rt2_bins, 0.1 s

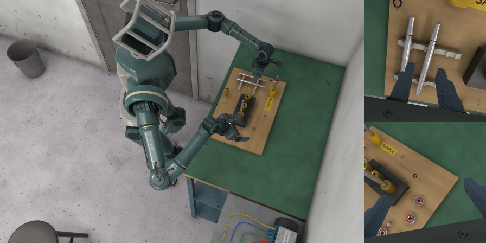R 452 -258 199, 63 30 -72, 44 -90 0, 110. L 570 108 88, -10 4 -99, -37 -93 0, 32. Base. Camera 291 -1004 1601, -6 49 -87, 100 2 -6

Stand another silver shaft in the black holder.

0 128 128 128 128 128 128 0 128 128 128 128 128 128 181 128 128 128
